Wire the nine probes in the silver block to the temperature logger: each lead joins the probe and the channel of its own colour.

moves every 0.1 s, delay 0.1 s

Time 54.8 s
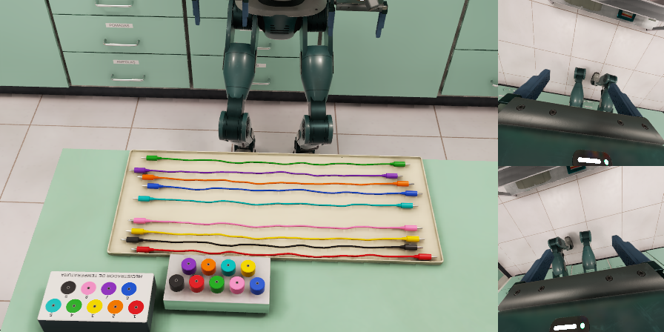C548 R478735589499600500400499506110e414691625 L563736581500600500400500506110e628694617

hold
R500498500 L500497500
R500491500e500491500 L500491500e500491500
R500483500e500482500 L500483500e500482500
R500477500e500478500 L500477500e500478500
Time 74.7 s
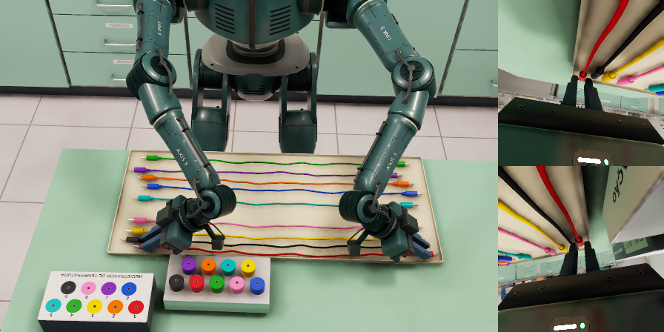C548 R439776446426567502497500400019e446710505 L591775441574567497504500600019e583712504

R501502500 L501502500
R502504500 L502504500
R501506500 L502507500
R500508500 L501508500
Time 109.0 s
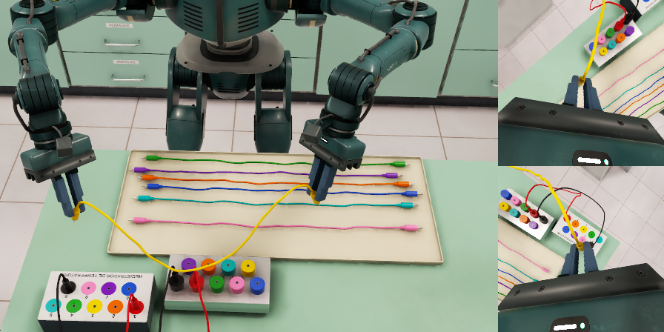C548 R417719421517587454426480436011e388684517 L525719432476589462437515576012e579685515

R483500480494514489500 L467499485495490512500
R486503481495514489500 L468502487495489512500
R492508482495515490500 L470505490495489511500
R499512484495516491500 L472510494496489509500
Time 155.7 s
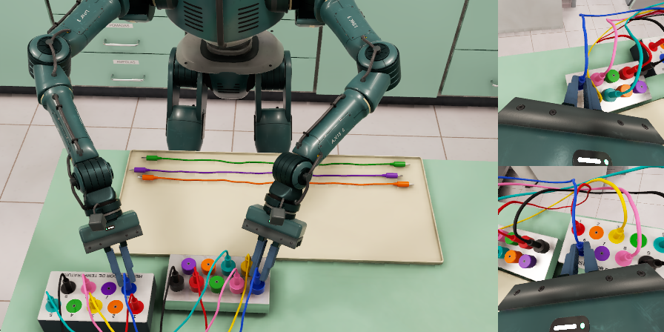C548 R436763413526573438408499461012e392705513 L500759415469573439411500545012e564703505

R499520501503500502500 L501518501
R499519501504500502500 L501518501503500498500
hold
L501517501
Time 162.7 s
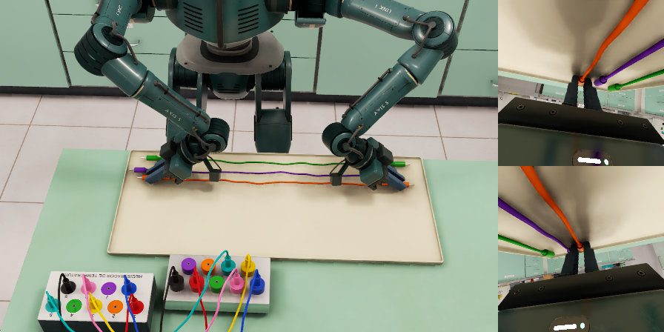C548 R436778495425566502497500400012e422693507 L587778490575567497503500600012e597699527

hold
R503490500499500497500 L497491501500500503500
R506477499498500494500e491479503 L493478501499500507500
R507464496496501490500e482467507 L487464498497499510500
R506458492494502487500e474464511 L483458496496498513500
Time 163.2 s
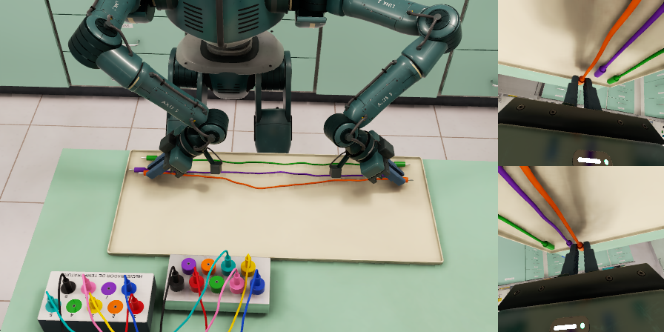C548 R438772495430571501496498400012e420689507 L584771490570572496503502600012e599697530

R503459487493503485500 L480459491495498515500
R500463483493504484500 L478463488494497516500
R497467480492504484500 L476467487495497517500
R496468479492504484500 L476468486495497517500
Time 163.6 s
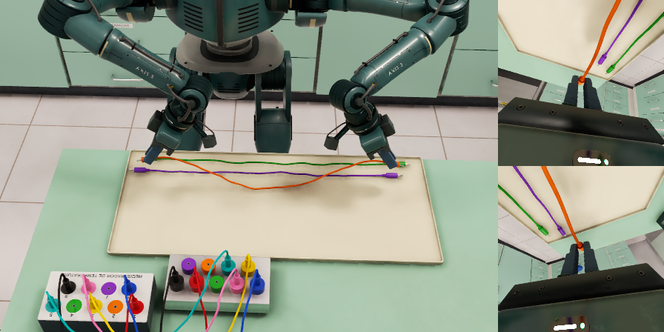C548 R439754489448585495490488401012e406675513 L575754486552585492498510599012e603691537

R497467479492504484500 L477469485494496517500
R497468478492504484500e472488518 L476469485494496517500
R496469477492505485500 L476470484494496516500
R494471476492505485500 L474472482494496516500
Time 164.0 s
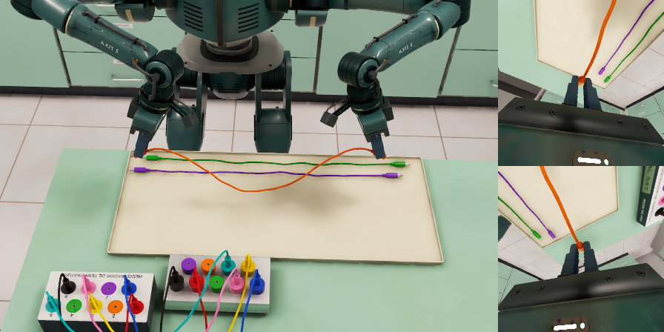C548 R437740479470594486480480404012e392670521 L565740480528595487490517598012e604687539

R492474474492506484500 L473474480495495516500
R490475471491507485500 L472476478495494516500
R488478470492508486500 L471479475494493515500
R486481468492509486500 L470481473494493515500e489492488
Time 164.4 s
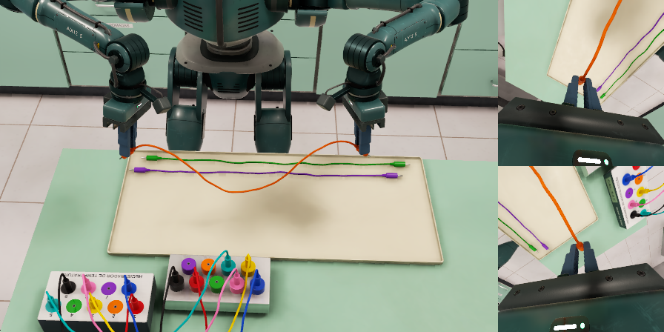C548 R433728467490597476465474410012e382670527 L553728471506598480477521595012e601684536

R484484466492510486500 L468484471494492515500
R483486464492510486500e491506505 L467486469494491514500
R481489463493511487500 L467490467495491513500
R479491462493512487500 L466492464495490513500
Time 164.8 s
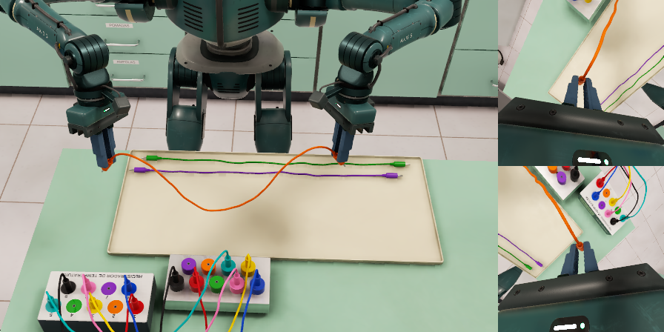C548 R426722452506594466447474419012e377673530 L538722458488595472461522589012e595682530

R477494460494513488500 L465495463495490513500
R476496459494513488500 L465496463495490513500e477499480
R476497459493513488500 L466497462495489512500
R476497459493513488500e507509490 L466496462495489512500
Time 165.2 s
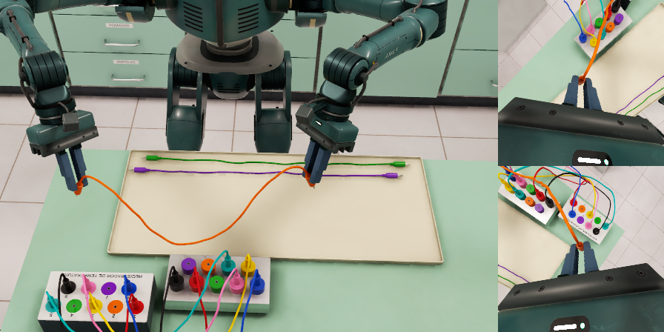C548 R415719435516588455428479434012e376678527 L523719441475590463443517581012e586682520

R478497460494513489500 L465497463496489512500
R482499461494513489500 L464499465496489512500
R491504464494514489500 L462503472495488511500
R502509468495515490500 L459507480496487510500e475501489
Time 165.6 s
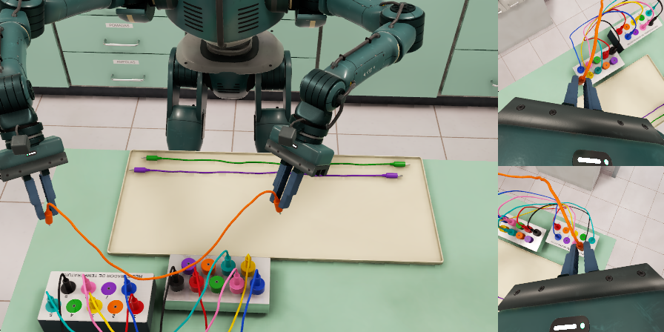C548 R406719418520580444413488452012e381683522 L507718426466582453428510569012e573683511

R519515475496515492500 L458512492497488508500
R533521483498515494500 L458516502497488506500
R542525490499514496500e520500490 L460519510498489505500
R543524494499512497500e521498491 L464519514499491504500
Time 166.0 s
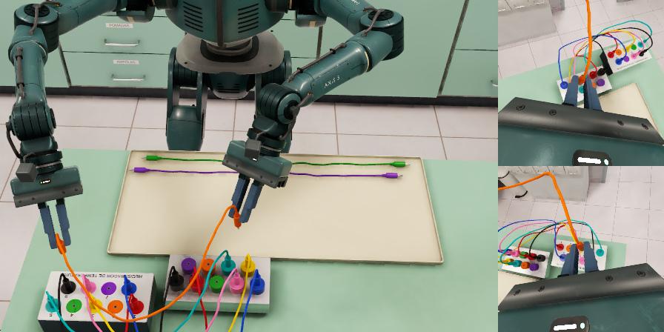C548 R416726408515576436404497473012e389687516 L489724424467576444416503554012e562684507

R536520497499509497500e519500491 L471516513500492503500
R527515498500507498500 L479512510500494502500
R514508499500504499500 L489506505
L497502502
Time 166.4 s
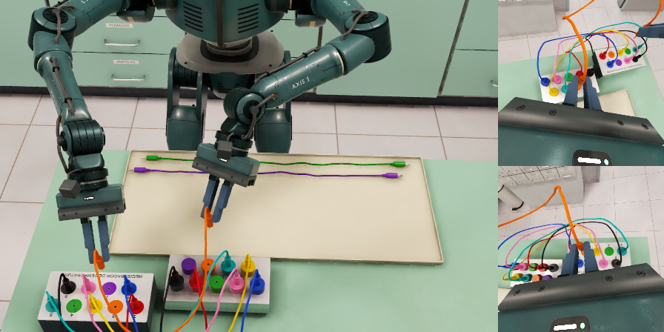C548 R430734406510574434401500485012e398687512 L477730429470574440411500545012e555684505

hold
hold
hold
hold
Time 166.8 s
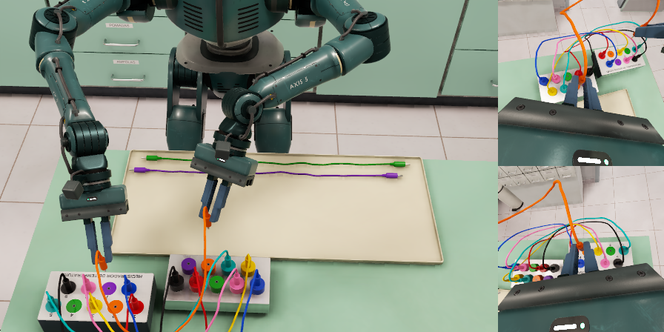C548 R430734406509574434401500486012e398687512 L477730429470574440411500545012e555684505

hold
hold
hold
hold
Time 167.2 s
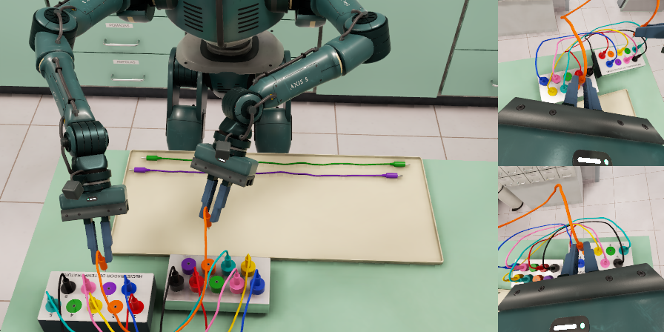C548 R430734406509574434401500486012e398687512 L477730429470574440411500545012e555684505

hold
hold
hold
hold
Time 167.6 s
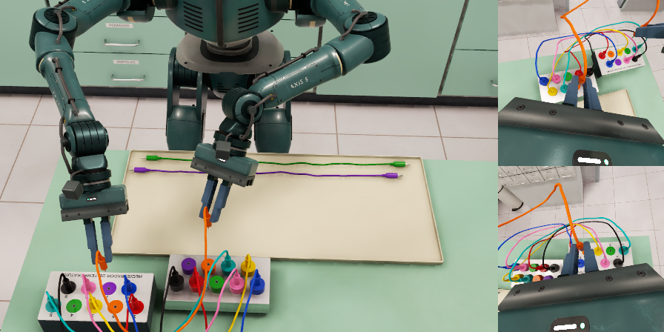C548 R430734406509574434401500486012e398687512 L477730429470574440411500545012e555684505

hold
hold
hold
hold
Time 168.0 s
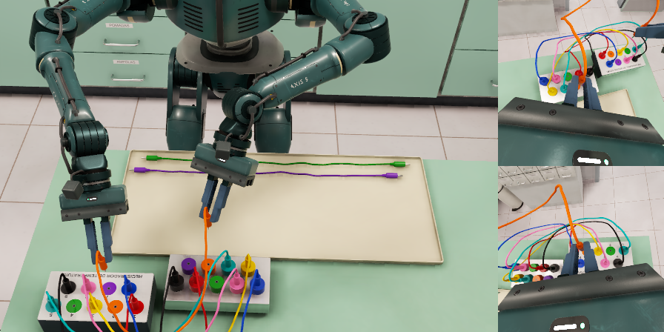C548 R430734406509574434401500486012e398687512 L477730429470574440411500545012e555684505

R501510499 L499510499500500501500
R502521498 L499521498
R501532496 L499532496
R501537495 L498538496e495517496
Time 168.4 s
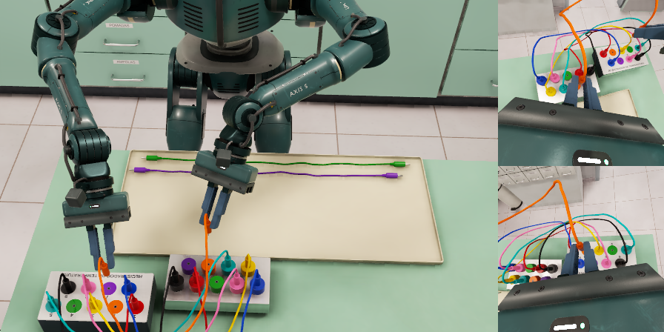C548 R431740405509574434401500486012e399689511 L477736428469574440411499545012e555687504

R501541495499500500500 L497542496e491518495
R500539495 L497540496
R500529496 L498529498
R500517499 L499517500
